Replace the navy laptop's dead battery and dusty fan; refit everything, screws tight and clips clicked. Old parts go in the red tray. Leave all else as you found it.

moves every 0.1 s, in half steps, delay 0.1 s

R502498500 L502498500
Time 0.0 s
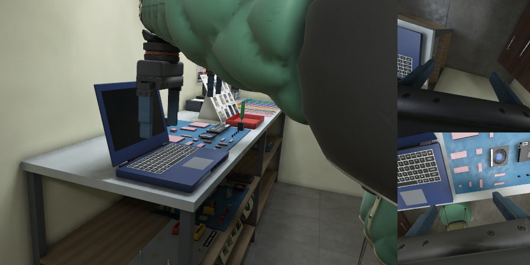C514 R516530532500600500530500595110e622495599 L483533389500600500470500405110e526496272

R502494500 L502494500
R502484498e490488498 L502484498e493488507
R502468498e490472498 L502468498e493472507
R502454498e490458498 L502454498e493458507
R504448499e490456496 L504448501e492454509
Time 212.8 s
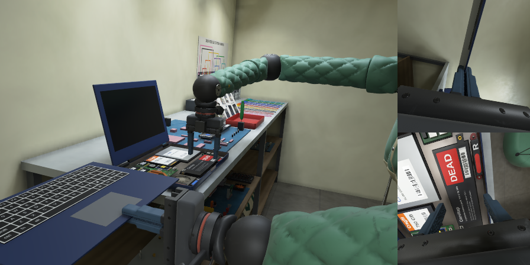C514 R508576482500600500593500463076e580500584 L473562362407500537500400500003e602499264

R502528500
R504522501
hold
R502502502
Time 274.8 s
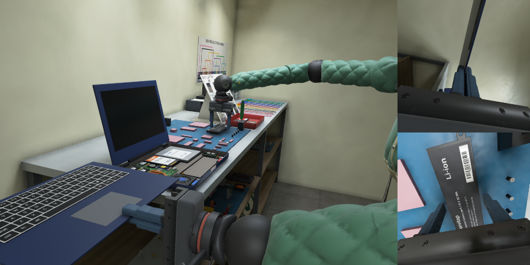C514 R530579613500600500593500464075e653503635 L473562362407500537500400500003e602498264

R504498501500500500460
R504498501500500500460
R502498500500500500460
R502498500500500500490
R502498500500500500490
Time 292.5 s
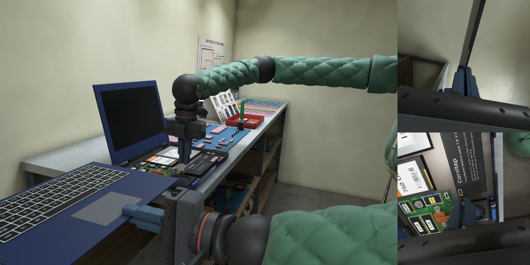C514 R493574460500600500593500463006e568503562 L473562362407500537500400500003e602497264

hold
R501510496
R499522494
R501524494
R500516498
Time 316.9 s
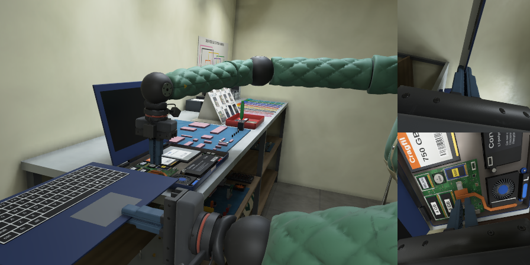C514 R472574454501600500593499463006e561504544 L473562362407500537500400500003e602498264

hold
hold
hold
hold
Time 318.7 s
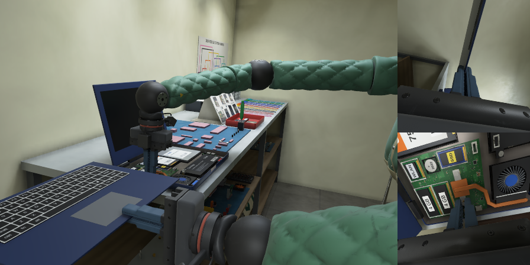C514 R470580450500600500593500463006e560508539 L473562362407500537500400500003e602498264

R502498500
hold
R504498499
hold
hold
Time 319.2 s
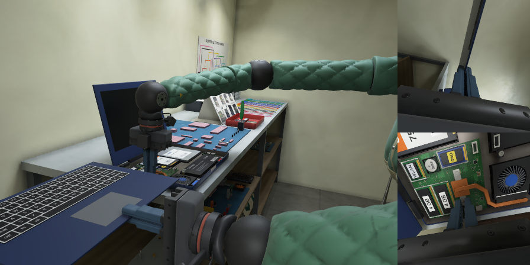C514 R470580450500600500593500463006e560508539 L473562362407500537500400500003e602498264

R506498501
R506498503
hold
R501498504
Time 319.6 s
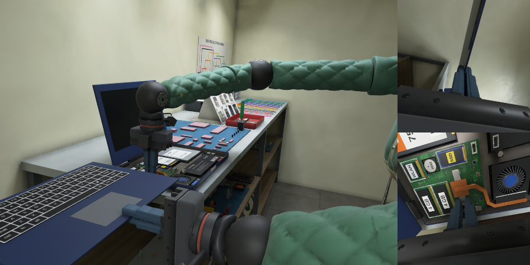C514 R470580450500600500593500463006e560508539 L473562362407500537500400500003e602498264

hold
R500498502
R500498500
R500498498
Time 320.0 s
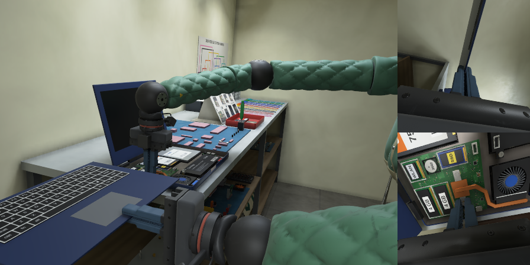C514 R470580450500600500593500463006e560508539 L473562362407500537500400500003e602498264

hold
R502498498
R502500500
hold
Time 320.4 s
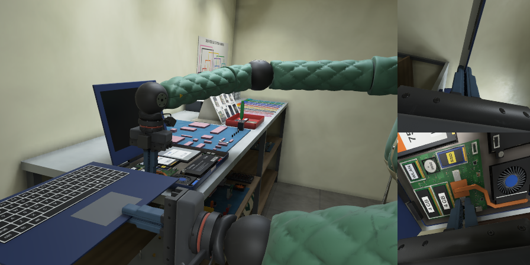C514 R470580450500600500593500463006e559508539 L473562362407500537500400500003e602498264

hold
hold
R502498500
hold
hold
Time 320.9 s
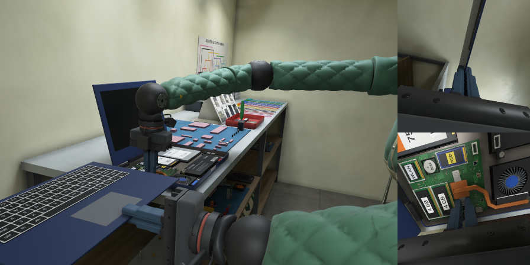C514 R470581450500600500593500463006e560508539 L473562362407500537500400500003e602498264

hold
hold
R502498500500500500510
R502498500500500502509
hold
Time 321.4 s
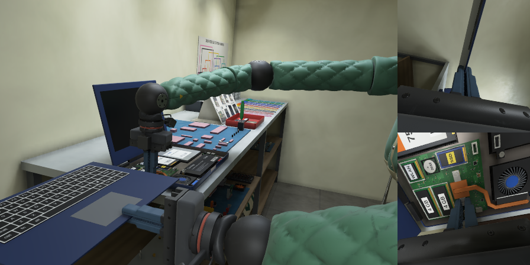C514 R470581450500600500593500463006e560508539 L473562362407500537500400500003e602498264

R502496500
hold
hold
R504496501
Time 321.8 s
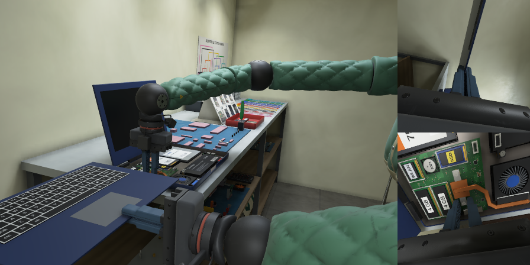C514 R470581450499600500593501463015e560508539 L473562362407500537500400500003e602498264

hold
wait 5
R504494503
hold
hold
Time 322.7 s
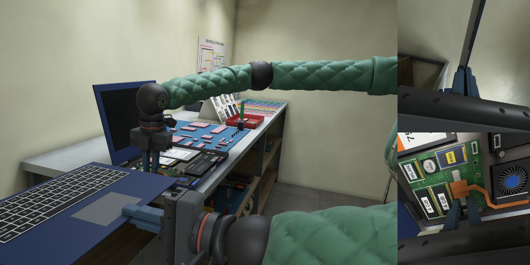C514 R470580450499600500593501463015e560508539 L473562362407500537500400500003e602498264

hold
R502478500
R505462505
R516454525
R531464554
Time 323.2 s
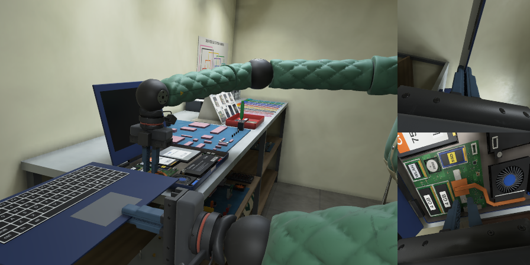C514 R470577450499600500593501463015e560506540 L473562362407500537500400500003e602498264

R544478585
R555490605
R559498614
R561498614e546496597
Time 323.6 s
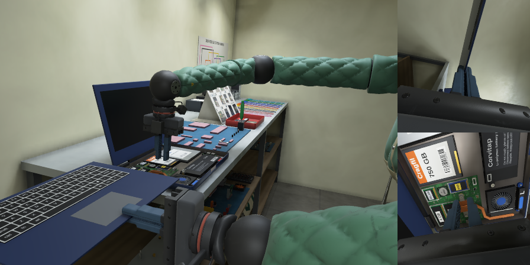C514 R478572465499600500593501463015e566503557 L473562362407500537500400500003e602498264

R561498614
R563498615
R561498614
R561498614
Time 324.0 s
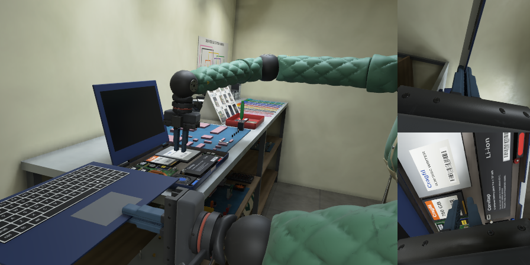C514 R490572488499600500593501463015e578501580 L473562362407500537500400500003e602498264

R561498616500500498500
R560498612
R559498614e570500573
R560498612e575496570
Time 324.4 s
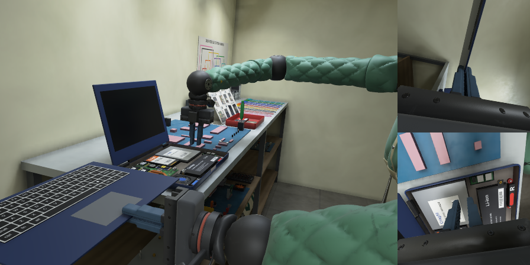C514 R502572512499600500593501463015e594501600 L473562362407500537500400500003e602498264

R560496612e578498566
R561498616e580502563
R561496616e587500562
R560496612
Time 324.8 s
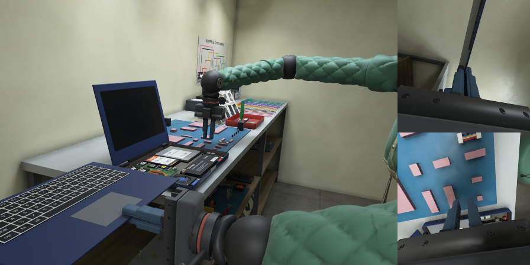C514 R515573536499600500593501463015e612499616 L473562362407500537500400500003e602498264

R562496612
R561500614
R560498612e586504541
R561498614e589498538
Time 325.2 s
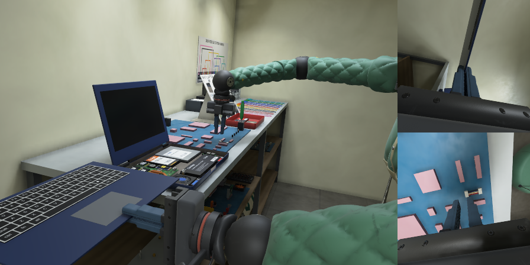C514 R527572559499600500593501463015e632500627 L473562362407500537500400500003e602498264

R561498614e590498534
R561500614e588506530
R559498614e585506525
R558496612e580502520
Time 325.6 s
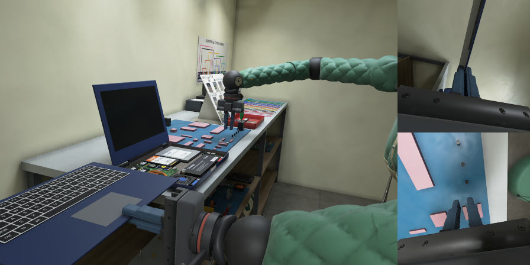C514 R539573582499600500593501463015e653499635 L473562362407500537500400500003e602498264

R556498607e573502515
R551498590e561502511
R539498570
R526496549
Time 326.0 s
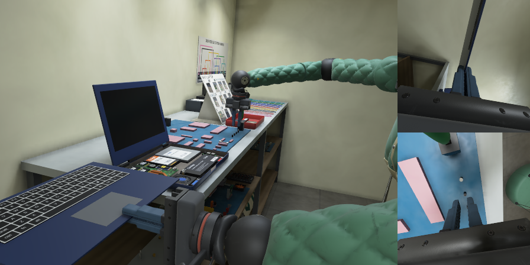C514 R549572602499600500593500463015e671500639 L473562362407500537500400500003e602498264

R514498525
R507498509
hold
hold
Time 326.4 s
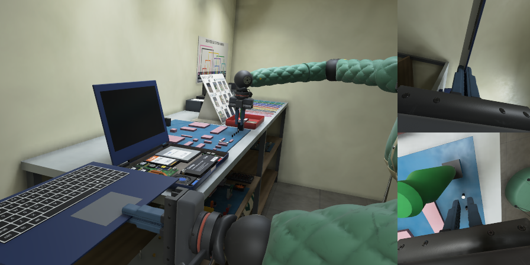C514 R554572610500600500593500463015e676500640 L473562362407500537500400500003e602498264

R502514500
R502530502
R504534503
R504526503
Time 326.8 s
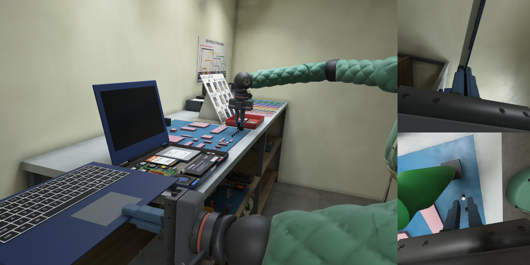C514 R553575610500600500593500463015e675501640 L473562362407500537500400500003e602498264

R502514500
R502504500500498500500
R502500500
hold
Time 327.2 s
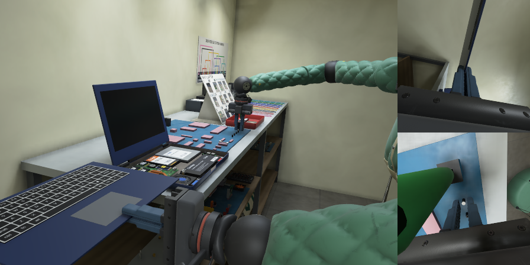C514 R553579610500600500593500464015e675502640 L473562362407500537500400500003e602498264

hold
R502498500500500500485
hold
hold
hold
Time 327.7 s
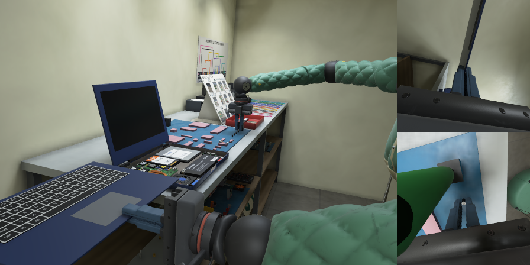C514 R553580610500600500593500464007e675502640 L473562362407500537500400500003e602498264

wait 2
R502488502
R504480503
R504478501
R502482500
